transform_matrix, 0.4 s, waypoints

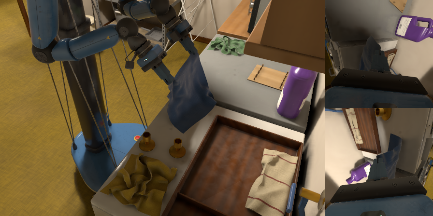R 433 -128 1041, 70 2 -71, -71 0 -70, 2. L 434 92 1041, 69 -1 -72, 72 0 69, 2. Base. Camera 770 -835 1610, -34 66 -67, 89 46 0
right matrix: 0.019 -0.709 0.705 0.433 -1.000 -0.005 0.023 -0.128 -0.013 -0.705 -0.709 1.041; gripper: 0.002
left matrix: 0.012 0.721 0.693 0.434 1.000 -0.004 -0.013 0.092 -0.007 0.693 -0.721 1.041; gripper: 0.002
base: 0.000 0.000 0.000

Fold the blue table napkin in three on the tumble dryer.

right matrix: 0.007 -0.710 0.705 0.446 -1.000 -0.005 0.006 -0.119 -0.001 -0.705 -0.710 1.091; gripper: 0.003
left matrix: 0.002 0.720 0.694 0.446 1.000 -0.002 0.000 0.113 0.001 0.694 -0.720 1.092; gripper: 0.003
